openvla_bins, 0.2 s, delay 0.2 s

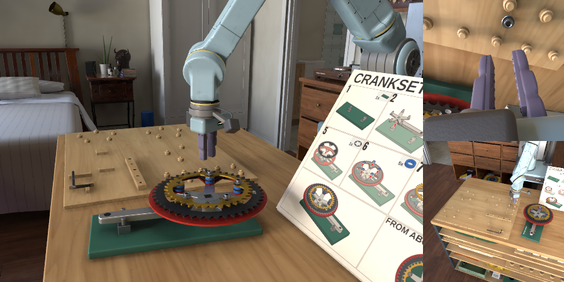R -15 28 800, -1 96 30, 65 -22 73, 18. Base. Camera 1156, 1 -96 -29

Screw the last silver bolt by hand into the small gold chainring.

128 135 135 128 104 121 64 128 128 128
